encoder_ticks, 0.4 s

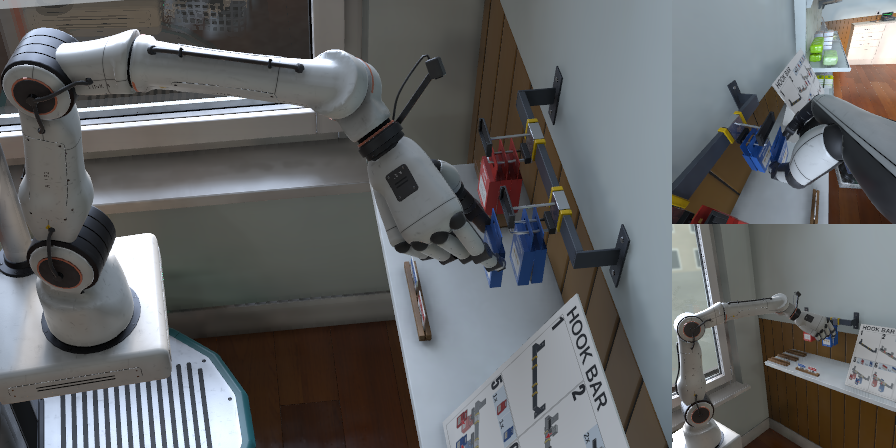R joints 20 -1 93 -52 54 90, 653 -300 1025, 65 -5 -76, -8 -100 1, 30, tips 21 32 176, 22 101 178, 9 64 89, -14 61 79, -31 59 72. Torso joints 240. Base. Camera 275 -1226 2085, 12 68 -72, 98 -19 -1
2274,2039,3105,1456,2666,3075,30,21,32,176,22,101,178,9,64,89,-14,61,79,-31,59,72,240,0,0,2048

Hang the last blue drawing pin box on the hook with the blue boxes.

2261,2076,3067,1438,2691,3084,14,23,49,173,24,83,174,9,63,89,-14,61,79,-30,59,73,240,0,0,2048
